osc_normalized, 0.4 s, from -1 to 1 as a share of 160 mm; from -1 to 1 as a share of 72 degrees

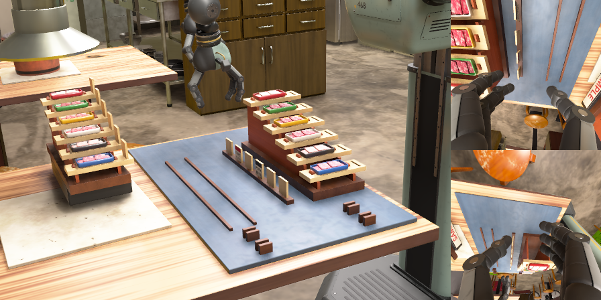R 450 -387 233, -6 25 -97, -97 -23 0, 47, tips 0 -33 145, 23 31 147, 0 32 147, -23 32 146. L 532 -105 203, -14 -14 -98, 99 -7 -13, 56, tips 0 46 145, 23 -46 147, 0 -28 147, -23 -46 146. Base. Camera 1080 1266 616, -35 -87 -35, -92 40 -5

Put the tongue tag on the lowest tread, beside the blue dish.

[-0.001, -0.002, -0.001, 0.000, 0.000, 0.000, 0.24, 0.000, 0.000, 0.000, 0.000, 0.000, 0.000, 0.000, 0.000, 0.000, 0.000, 0.000, 0.000, 0.197, 0.057, -0.054, -0.022, 0.014, 0.033, 0.48, 0.000, -0.067, 0.000, 0.000, 0.088, 0.000, 0.000, 0.044, 0.001, 0.000, 0.088, 0.000, 0.000, 0.000, 0.000]
